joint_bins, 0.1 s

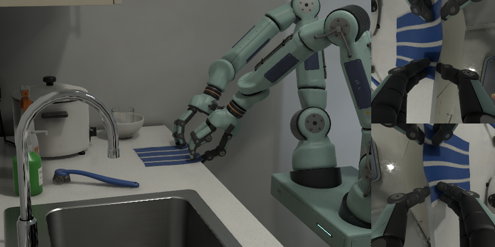R joints 13 -8 -2 138 8 23 -34, 476 -296 925, 53 24 -81, 85 -14 51, 16, tips 0 -17 177, 15 18 178, -15 26 178. L joints -67 31 -16 118 -62 29 95, 475 -167 923, 53 -23 -81, -85 -15 -51, 15, tips 0 16 177, 15 -16 178, -15 -25 178. Torso joints 373. Camera 1055 1606 1544, -28 -92 -27, -96 29 1

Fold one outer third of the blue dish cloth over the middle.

131 133 133 118 113 146 135 17 128 129 128 128 127 128 128 128 128 138 128 135 120 151 136 97 14 128 127 128 128 129 128 128 128 128 128
